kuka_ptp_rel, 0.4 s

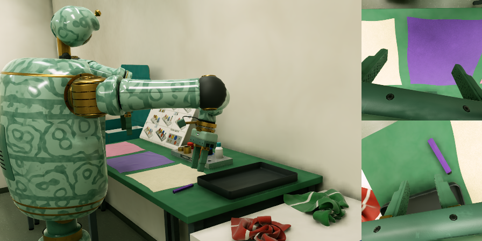R joints 98 39 -105 101 -108 101 -144, 421 -187 939, -29 1 -96, 14 99 -4, 42. L joints 119 59 -113 135 123 -95 89, 351 232 1015, 2 0 -100, 22 97 0, 110. Torso joints 337. Base. Camera -298 -1332 1336, 49 85 -17, 86 -51 -5

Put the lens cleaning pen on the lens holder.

R: PTP_REL {A1 -3.50, A2 -12.93, A3 -2.44, A4 -16.11, A5 6.19, A6 5.29, A7 -15.54}
R: GRIP(37.3)
